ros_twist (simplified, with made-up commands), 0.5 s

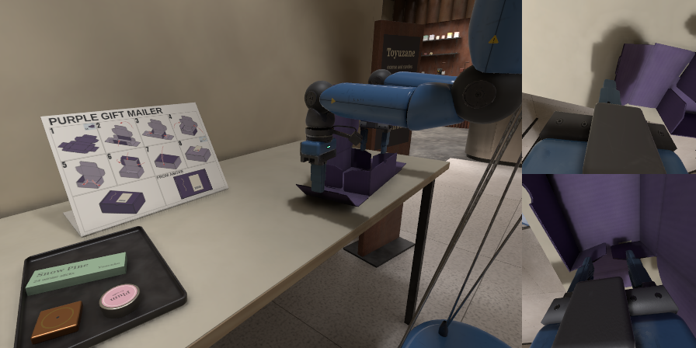R 452 -174 87, 3 0 -100, 99 10 3, 61. L 412 211 63, 0 1 -100, 11 -99 -1, 0. Base. Camera -6 816 335, 69 -66 -31, -70 -71 -3

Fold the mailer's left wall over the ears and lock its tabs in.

right_twist: {linear: {x: 0.000, y: 0.000, z: 0.000}, angular: {x: 0.00, y: 0.00, z: 0.00}}
right_gripper: {position: 0.062}
left_twist: {linear: {x: -0.007, y: 0.075, z: -0.092}, angular: {x: -0.21, y: -0.02, z: 0.00}}
left_gripper: {position: 0.000}
cmd_vel: {linear: {x: 0.000, y: -0.001}, angular: {z: -0.001}}
